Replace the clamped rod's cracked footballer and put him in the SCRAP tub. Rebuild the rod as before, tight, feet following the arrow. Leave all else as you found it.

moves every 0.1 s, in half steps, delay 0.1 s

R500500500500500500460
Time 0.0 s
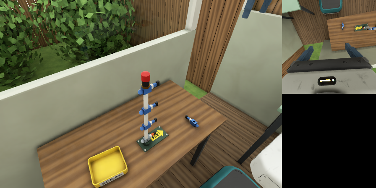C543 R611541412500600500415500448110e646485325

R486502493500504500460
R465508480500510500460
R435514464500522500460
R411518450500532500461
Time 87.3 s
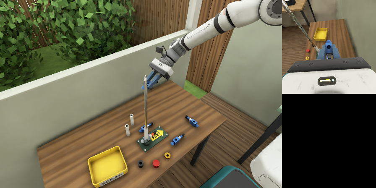C543 R504614390433557452441500581020e596521364

R501642525
R503644524
R503642524
R502640521
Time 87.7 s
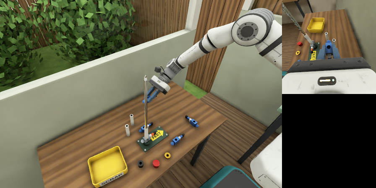C543 R504646395434557452441500581020e588546376

R501634516
R500618509
R500598504
R501572503
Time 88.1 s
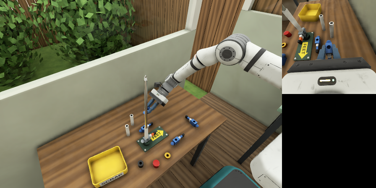C543 R504669397433557452441500581020e585562380

R502550501
R500534500
R500526500
R500516500
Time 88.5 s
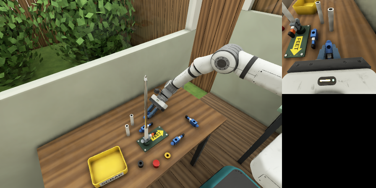C543 R504679398433557452442500581020e584573382

hold
hold
R501502498498500499516
hold
hold
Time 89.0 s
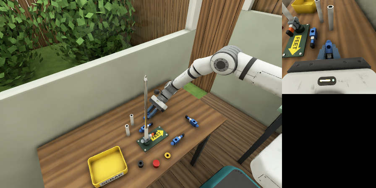C543 R504680398433557452442500581020e584575382

hold
hold
hold
R502496501500500500510
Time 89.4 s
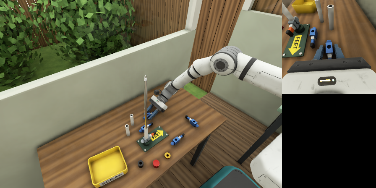C543 R504680398433557452442500581036e584575382

R512480508
R524460515
R533438515
R537432499
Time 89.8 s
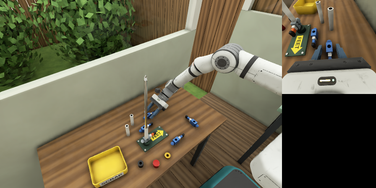C543 R507675399433557452442500581046e586568383

R529436461
R520446422
R512450394
R509452381
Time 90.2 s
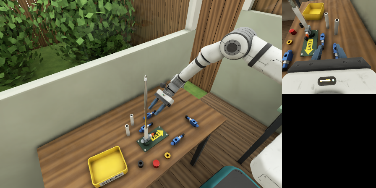C543 R512663390433557452442500581046e587550378

R505458381
R496466390
R480484409
R463502427500500500500
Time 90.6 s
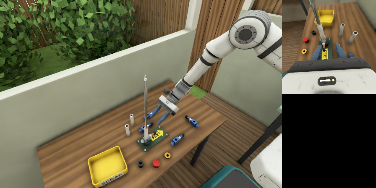C543 R513656369433557452442500581046e584540369

R452516444
R450520456500500500483
R459518470
R470512480500500500460
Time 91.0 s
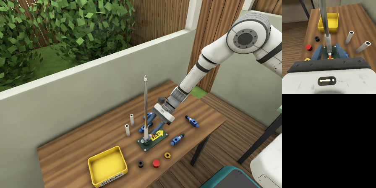C543 R504658357433557452442500581046e578541361

R485504490500500500460
hold
hold
hold
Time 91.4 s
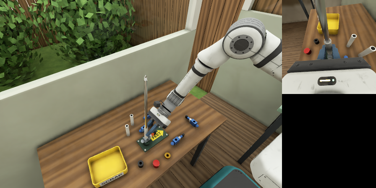C543 R500659354433557452442500581019e575543359

hold
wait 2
R500472500
R500440500
R500402500
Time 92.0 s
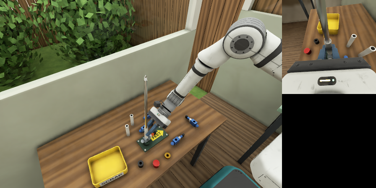C543 R500656354433557452442500581018e577538357

R500380500
R500364500
R502360501
R502360501
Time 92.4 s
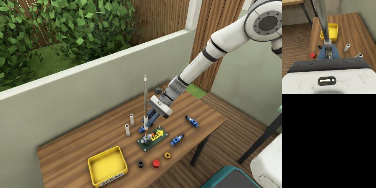C543 R500636354433557453442500582018e584525353

R500362500
R499360502
R500360500
R500360500
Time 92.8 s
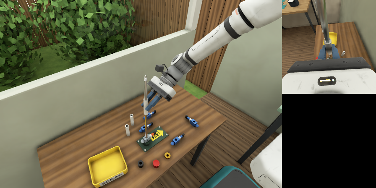C543 R500608354433557453442500581018e596509345

R500362500
R499360502
R499362502
R499362502
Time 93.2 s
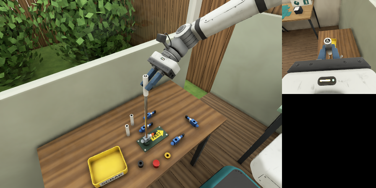C543 R500576354433557452442500581018e610497337

R503366504
R511378513
R524394528
R548428556
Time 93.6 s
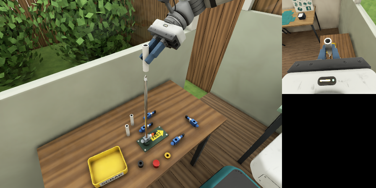C543 R501553355433557452442500581018e615494334

R567468579
R571522581
R559568569
R538612544
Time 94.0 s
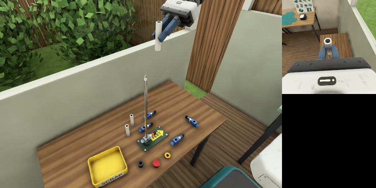C543 R513545369433557452442500581018e621492337

R525634531
R519646521
R517646520
R518646518
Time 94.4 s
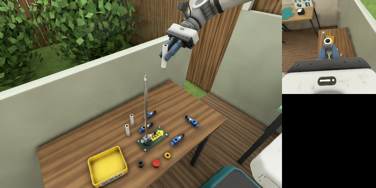C543 R520573377433557452442500581018e616498347

R519646521
R519646521
R517644520
R517644520
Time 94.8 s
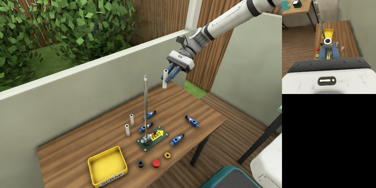C543 R523599380433557452442500581018e610505356

R517644520
R519646521
R519644521
R516644517
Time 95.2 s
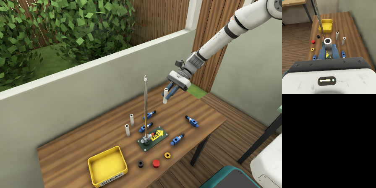C543 R527633385433557452442500581017e600526372

R512640515
R510630512
R507614508
R504588502
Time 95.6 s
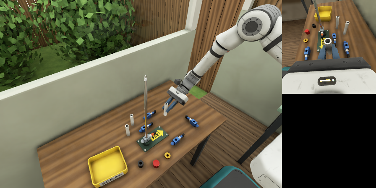C543 R529660388433557452442500581017e595546382

R500566500
R500544500
R500532500
R500518500
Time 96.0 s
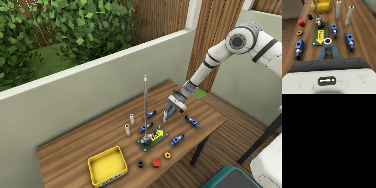C543 R529672388433557452442500581017e593554384

hold
hold
R500502500
R500506500
hold
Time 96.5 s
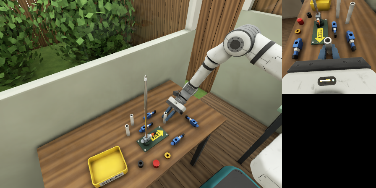C543 R529674388433557452442500581017e592556385

hold
R500506500500500500516
hold
R500506500501500498500
hold
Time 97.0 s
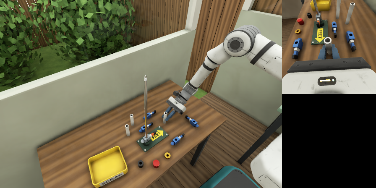C543 R530675388433557452442500581025e592557385

hold
hold
R502496501500500500514
R512476508
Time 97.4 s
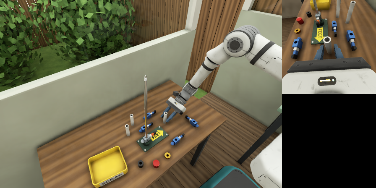C543 R529675388433557452442500581033e592557385

R525454517
R531442523
R526446516
R497466496502500496500
